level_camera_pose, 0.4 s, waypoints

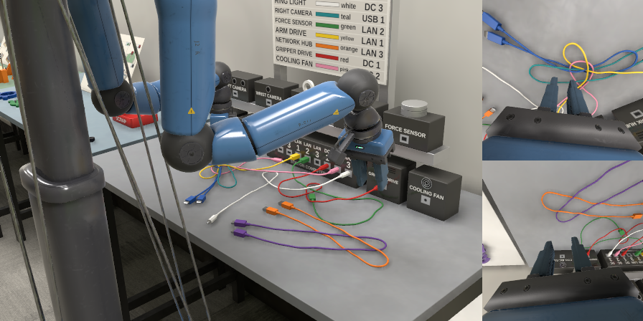R 244 478 1038, 21 94 27, -80 1 60, 34. L -84 572 1485, -1 100 1, 3 -1 100, 21. Base. Camera 654, -2 38 93, 100 5 0
R561619509521594527420501560034 L479643621499600501503499600021 B500500500

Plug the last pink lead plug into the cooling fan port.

R561619510 L498646650539591509478500598016
